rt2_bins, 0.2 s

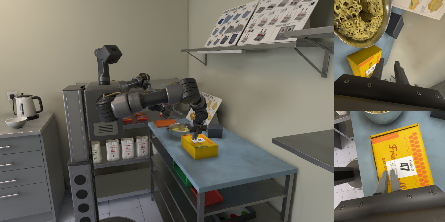R 585 -28 950, -3 42 -91, 100 7 0, 9. L 548 189 1038, 85 -28 -44, 47 3 88, 29. Base. Camera 98 -1309 1479, 23 94 -25, 97 -24 -1

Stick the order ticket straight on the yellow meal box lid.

0 117 98 153 124 120 124 162 127 130 129 128 128 128 162 128 128 128
